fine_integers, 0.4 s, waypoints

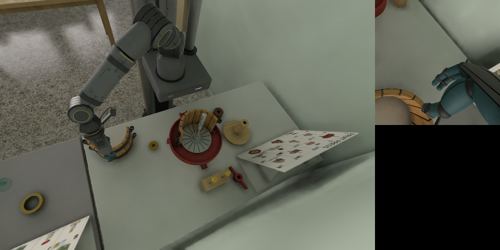R 353 -363 172, -27 0 -96, 96 0 -27, 36, tips 13 15 104, 20 63 105, 5 64 105. Base. Camera 656 -251 832, -39 28 -88, 40 91 11
35267,-36277,17190,-20709,-20737,2829,3614,1266,1492,10435,1993,6349,10540,518,6384,10538,0,0,0

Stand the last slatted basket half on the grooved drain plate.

34565,-36322,14718,-20719,-20727,2952,2566,1266,1992,10435,1992,5849,10540,518,5884,10538,19,-25,-1
